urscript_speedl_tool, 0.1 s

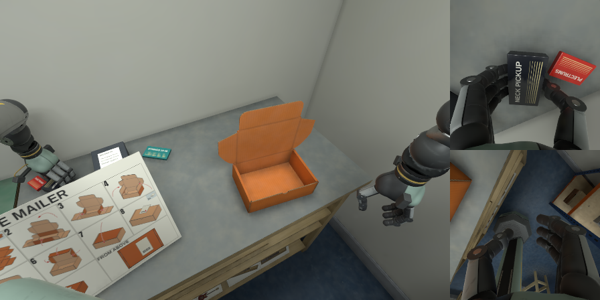R 405 541 284, -1 100 -3, 92 0 -40, 40, tips 0 -30 145, 23 28 146, 0 28 146, -23 28 146. L -616 668 474, 1 100 0, -97 1 25, 51, tips 0 35 145, 23 -33 147, 0 -33 147, -23 -33 147. Base. Camera 686, 0 73 68, 100 0 0

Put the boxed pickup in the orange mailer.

speedl(in_tool([0.000, 0.000, 0.000, 0.00, 0.00, 0.00]), a=5) # right
rq_move(174) # right
set_thumb([0.000, 0.000, 0.000]) # right
set_index([0.000, 0.000, 0.000]) # right
set_middle([0.000, 0.000, 0.000]) # right
set_ring([0.000, 0.000, 0.000]) # right
speedl(in_tool([0.001, -0.004, -0.143, 0.00, 0.00, 0.00]), a=5) # left
rq_move(182) # left
set_thumb([0.000, 0.000, 0.000]) # left
set_index([0.000, 0.000, 0.000]) # left
set_middle([0.000, 0.000, 0.000]) # left
set_ring([0.000, 0.000, 0.000]) # left
set_base([0.000, 0.000, 0.00])
